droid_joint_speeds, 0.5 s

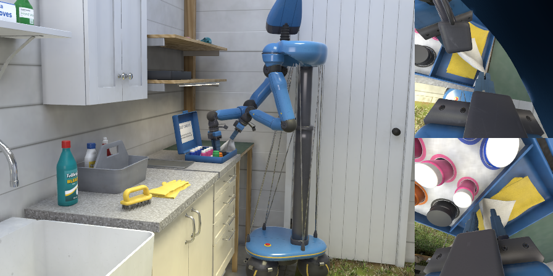R joints -48 40 46 0 -96 0, 439 189 52, -11 -13 -99, 75 -67 0, 30. L joints -32 -29 136 -11 -74 39, 352 96 121, 57 -13 -81, 6 -98 20, 2. Torso joints 785. Base. Camera -272 3079 538, 26 -96 -14, -97 -26 1

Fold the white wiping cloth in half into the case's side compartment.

[0.00, 0.02, -0.05, 0.01, 0.02, 0.00, 0.68, 0.17, -0.07, 0.01, 0.23, 0.16, -0.10, 1.00, 0.000, 0.000, 0.000, 0.000]
